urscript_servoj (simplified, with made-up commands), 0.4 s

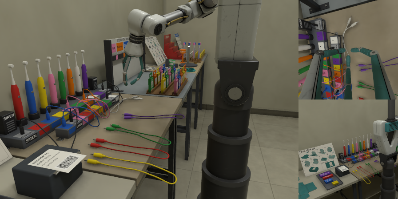R joints 67 76 -94 138 46 -81 -76, 451 -350 131, 28 -19 -94, -76 55 -34, 22, tips 0 -18 199, 15 8 199, -15 9 200. Torso joints 436. Base. Camera 45 644 391, 28 -91 -31, -96 -29 -1
servoj([1.1769, 1.3235, -1.6353, 2.4109, 0.8068, -1.4194, -1.3204])
rq_move(224)
set_thumb([0.000, -0.018, 0.199])
set_index([0.015, 0.008, 0.199])
set_middle([-0.015, 0.009, 0.200])
set_torso([0.436])
set_base([0.000, 0.000, 0.0000])

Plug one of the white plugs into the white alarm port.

servoj([1.2074, 1.2346, -1.5847, 2.3105, 0.9302, -1.6090, -1.0700])
rq_move(223)
set_index([0.014, 0.008, 0.199])
set_base([0.000, 0.000, -0.0001])
